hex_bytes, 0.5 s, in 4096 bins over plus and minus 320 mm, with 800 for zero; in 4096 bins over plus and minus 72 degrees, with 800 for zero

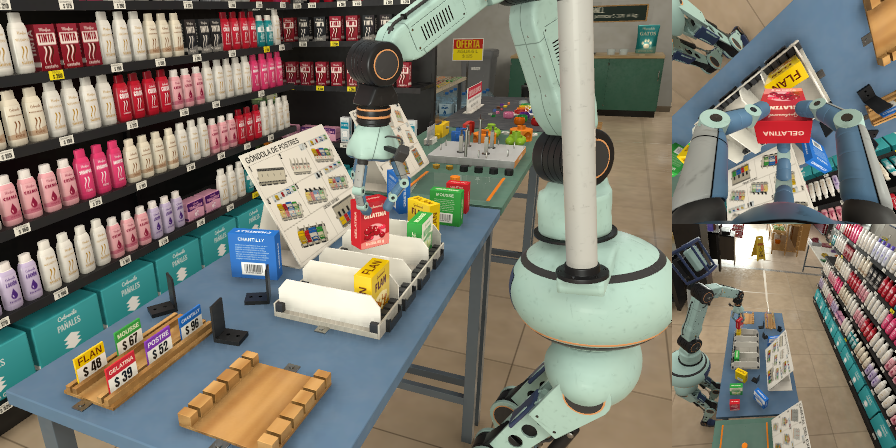R 56 328 983, -2 100 2, -100 -2 3, 40, tips 0 -27 146, 23 10 145, -29 16 147. Base. Camera 565, -1 35 94, 100 3 0

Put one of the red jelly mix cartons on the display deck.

69275589F7F47FB4C5D188008008007F88087FD800800800800800800
